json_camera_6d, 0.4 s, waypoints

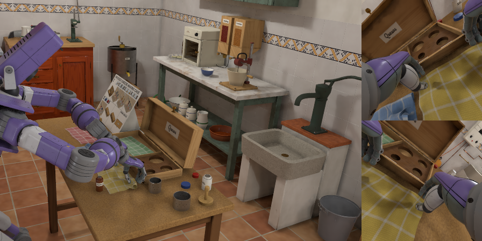R -210 264 1648, -5 93 38, 86 -15 49, 22, tips 15 28 124, 21 65 125, 4 65 125, -13 64 122. L -295 204 1786, -4 93 37, -86 15 -49, 22, tips 15 -29 125, 21 -66 126, 4 -65 126, -13 -65 122. Base. Camera 877, 8 -93 -35
{"right": {"position": [-0.210, 0.264, 1.648], "rotation": [-0.507, -0.347, 0.789, 0.860, -0.151, 0.487], "gripper": 0.022, "thumb": [0.015, 0.028, 0.124], "index": [0.021, 0.065, 0.125], "middle": [0.004, 0.065, 0.125], "ring": [-0.013, 0.064, 0.122]}, "left": {"position": [-0.295, 0.204, 1.786], "rotation": [0.511, 0.337, -0.791, -0.859, 0.153, -0.489], "gripper": 0.022, "thumb": [0.015, -0.029, 0.125], "index": [0.021, -0.066, 0.126], "middle": [0.004, -0.065, 0.126], "ring": [-0.013, -0.065, 0.122]}, "base": [0.000, 0.000, 0.000]}

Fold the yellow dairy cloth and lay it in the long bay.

{"right": {"position": [-0.238, 0.254, 1.620], "rotation": [-0.549, -0.333, 0.767, 0.836, -0.243, 0.493], "gripper": 0.014, "thumb": [0.015, 0.030, 0.125], "index": [0.021, 0.062, 0.125], "middle": [0.004, 0.063, 0.125], "ring": [-0.012, 0.063, 0.121]}, "left": {"position": [-0.327, 0.190, 1.769], "rotation": [0.510, 0.338, -0.791, -0.859, 0.150, -0.490], "gripper": 0.011, "thumb": [0.015, -0.032, 0.124], "index": [0.021, -0.062, 0.125], "middle": [0.004, -0.062, 0.125], "ring": [-0.013, -0.062, 0.122]}, "base": [0.000, -0.001, 0.000]}
